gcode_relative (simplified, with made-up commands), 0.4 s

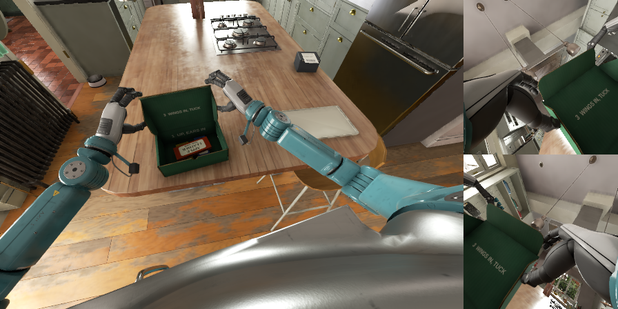R 567 -118 1142, 77 46 -44, 39 22 90, 75, tips 19 2 125, 21 92 126, 4 92 125. L 565 118 1141, 78 -44 -44, -39 22 -90, 75, tips 19 -3 125, 21 -92 125, 5 -92 125. Base. Head -18 55. Camera 101 -22 1475, 55 -18 -82, -31 -95 0

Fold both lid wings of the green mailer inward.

T1 G91 G1 X-1.0 Y21.0 Z0.5 A-3.3 B1.5 C9.2 S77.6
T1 M100 (thumb) -2.6 -0.9 0.3
T2 G91 G1 X-0.3 Y-21.0 Z-0.1 A3.1 B1.6 C-9.3 S76.9
T2 M100 (thumb) -1.7 0.9 -0.5
